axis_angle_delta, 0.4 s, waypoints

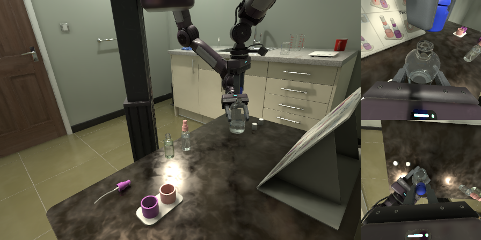R 299 -103 190, 3 -3 -100, -66 -75 0, 27. L 301 -113 67, -9 -88 -47, -100 10 0, 63. Base. Camera 21 -882 436, 4 91 -42, 100 -7 -6

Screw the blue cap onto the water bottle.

right position: -0.2 0.6 -2.0; rotation: -0.68 -0.73 -0.01 9.3; gripper: 1.8
left position: 0.0 0.1 0.1; rotation: -1.00 -0.05 -0.02 0.1; gripper: 5.3
base: 0.0 0.0 0.0
